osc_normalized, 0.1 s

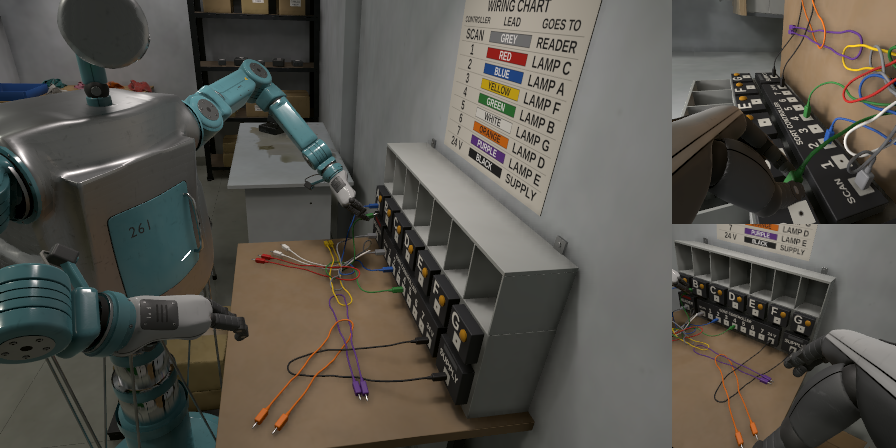R 362 -199 296, -24 46 -85, 82 57 8, 96, tips 15 -12 123, 21 106 124, 4 106 125. L 395 495 174, 62 34 -71, -49 87 -1, 1, tips 15 -36 124, 16 -59 125, 7 -45 63. Base. Camera 683 -536 692, -30 84 -46, 93 36 3

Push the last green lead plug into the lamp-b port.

[0.000, 0.000, 0.000, 0.000, 0.000, 0.000, -1.00, 0.000, 0.000, 0.000, 0.000, 0.000, 0.000, 0.000, 0.000, 0.000, 0.024, 0.017, -0.027, 0.000, 0.000, 0.000, 1.00, 0.000, 0.000, 0.000, 0.000, 0.000, 0.000, 0.000, 0.000, 0.000, 0.000, 0.000, 0.000]
